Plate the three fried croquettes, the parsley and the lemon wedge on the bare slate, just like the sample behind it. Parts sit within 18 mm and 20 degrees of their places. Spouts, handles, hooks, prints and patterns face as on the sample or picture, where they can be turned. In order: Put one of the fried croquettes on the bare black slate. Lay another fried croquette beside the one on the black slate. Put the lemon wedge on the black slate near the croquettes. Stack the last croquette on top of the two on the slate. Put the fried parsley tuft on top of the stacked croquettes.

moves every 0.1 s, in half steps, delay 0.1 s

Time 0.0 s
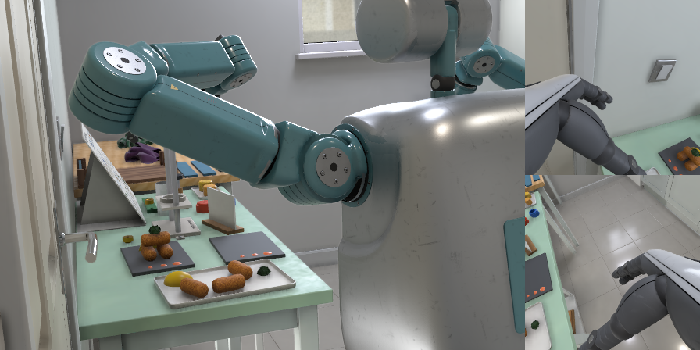C511 R578553617427568501541543580096t515488623i521606624m504606625e664544612 L454536570487565575598497520096t515512623i521394624m504394625e450511477

hold
B500499502
B500497508
B501493517
B501489526
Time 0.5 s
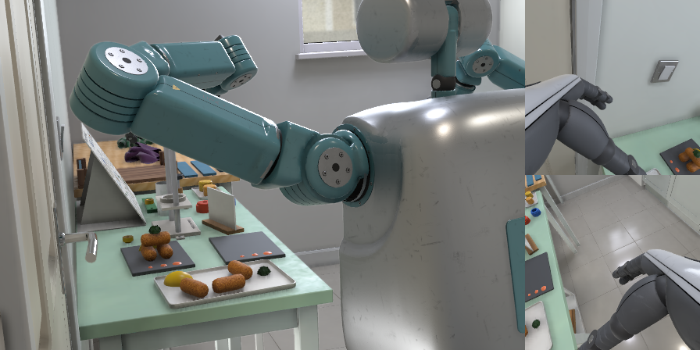C511 R576553618427568500539543581096t515488623i521606624m504606625e662544615 L454536568485565575597497523096t515512623i521394624m504394625e452511475

B501486533
B502483540
B503480548
B503477555
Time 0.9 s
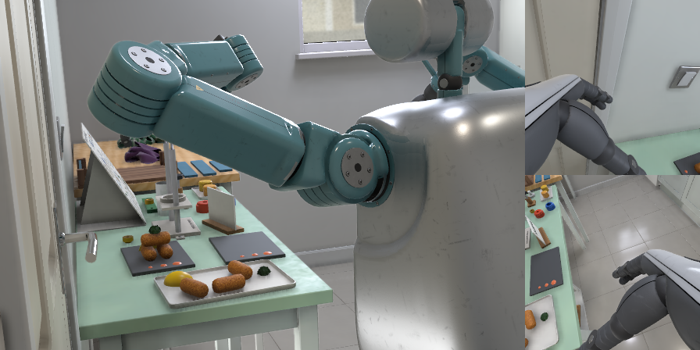C511 R568553621427568491529543586096t515488623i521606624m504606625e654544628 L453536556476565572594497534096t515512623i521394624m504394625e463511464

B503475561
B504472566
B504470570
B504469574
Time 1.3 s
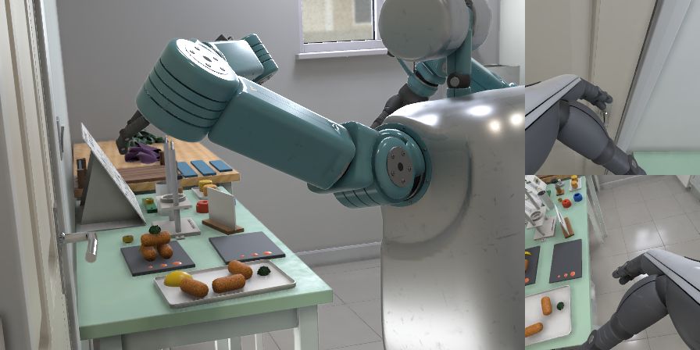C511 R555553624431568476511543590096t515488623i521606624m504606625e637544648 L454536537462565566585497552096t515512623i521394624m504394625e483511448

B505468577
B505467579
B505467581
B506467581
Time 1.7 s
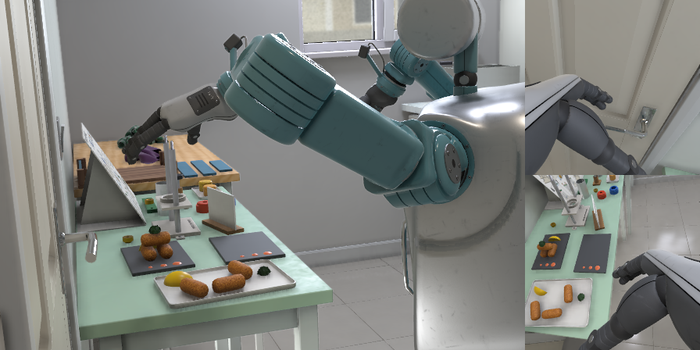C511 R538553623439568460489543590096t515488623i521606624m504606625e612544666 L461536515447565555570497571096t515512623i521394624m504394625e510511435

B506466581
B505467579
B504468577
B504469574
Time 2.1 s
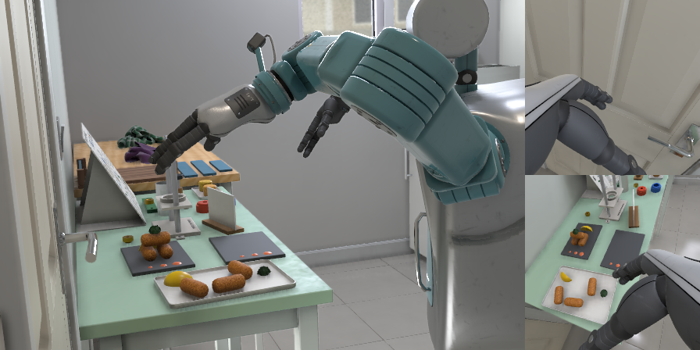C511 R521553619450568446468543584096t515488623i521606624m504606625e582544678 L473536495435565540551497586096t515512623i521394624m504394625e540511430

B504471571
B504473566
B504475560
B503477555
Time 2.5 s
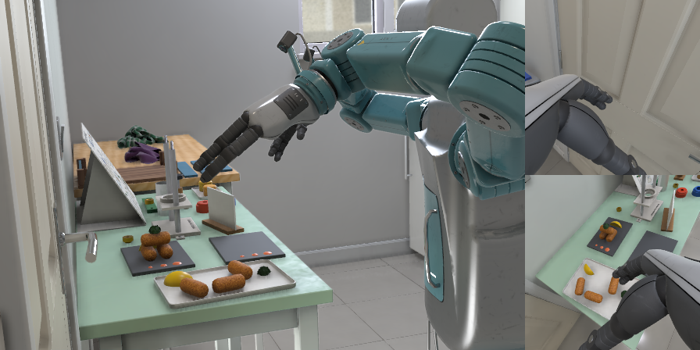C511 R508553611462568437451543576096t515488623i521606624m504606625e556544683 L487536481428565526532497595096t515512623i521394624m504394625e566511431

B502480548
B502483541
B502486533
B501489526
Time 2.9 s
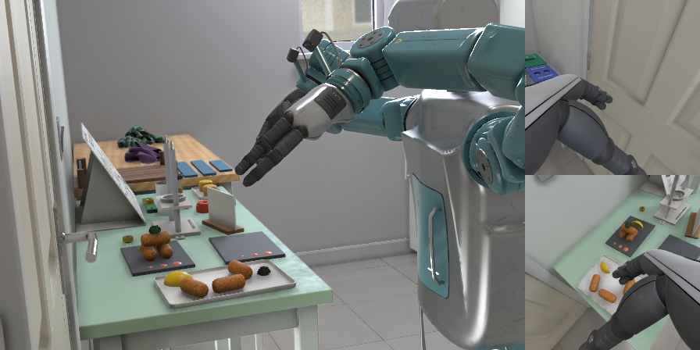C511 R501553606471568433442543569096t515488623i521606624m504606625e539544683 L497536473426565517519497598096t515512623i521394624m504394625e582511434

B501493518
B500496509
hold
hold
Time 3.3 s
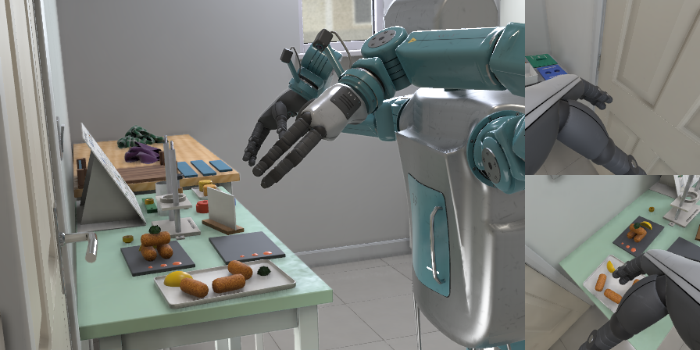C511 R500553604473568432439543567096t515488623i521606624m504606625e535544682 L500536472425565514516497599096t515512623i521394624m504394625e586511435

hold
hold
R499502498502496499500t500502501i500498501m500497500
R501502497502494499500t500508501i500492501m500492500
Rt500511501i500489501m500488500
